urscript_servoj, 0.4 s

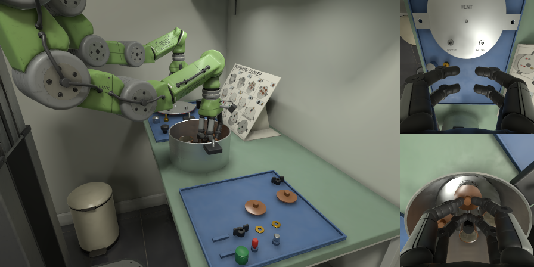R joints -31 9 44 51 132 131 -62, 500 57 94, 0 0 -100, -70 -71 0, 11, tips 18 -12 146, 18 14 146, -18 5 146, -18 -5 146. L joints 38 22 48 36 131 133 -88, 503 530 154, 0 0 -100, 100 -1 0, 24, tips 18 20 131, 18 -20 131, -18 -20 131, -18 20 131. Torso joints 777. Base. Camera 225 -689 465, 28 87 -41, 95 -31 -1
servoj([-0.5423, 0.1572, 0.7719, 0.8929, 2.3112, 2.2880, -1.0829]) # right
rq_move(233) # right
set_thumb([0.018, -0.012, 0.146]) # right
set_index([0.018, 0.014, 0.146]) # right
set_middle([-0.018, 0.005, 0.146]) # right
set_ring([-0.018, -0.005, 0.146]) # right
servoj([0.6678, 0.3760, 0.8385, 0.6224, 2.2822, 2.3274, -1.5356]) # left
rq_move(207) # left
set_thumb([0.018, 0.020, 0.131]) # left
set_index([0.018, -0.020, 0.131]) # left
set_middle([-0.018, -0.020, 0.131]) # left
set_ring([-0.018, 0.020, 0.131]) # left
set_torso([0.777])
set_base([0.000, 0.000, 0.0000])

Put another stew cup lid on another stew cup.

servoj([-0.5422, 0.1619, 0.7477, 0.8955, 2.3298, 2.2588, -1.0633]) # right
rq_move(255) # right
set_thumb([0.018, 0.003, 0.139]) # right
set_index([0.018, -0.005, 0.137]) # right
set_middle([-0.018, -0.018, 0.134]) # right
set_ring([-0.018, 0.017, 0.133]) # right
servoj([0.6675, 0.3819, 0.8321, 0.6202, 2.2847, 2.3235, -1.5327]) # left
rq_move(206) # left
set_index([0.018, -0.021, 0.131]) # left
set_middle([-0.018, -0.021, 0.131]) # left
set_ring([-0.018, 0.020, 0.130]) # left
set_base([0.000, 0.000, 0.0003])
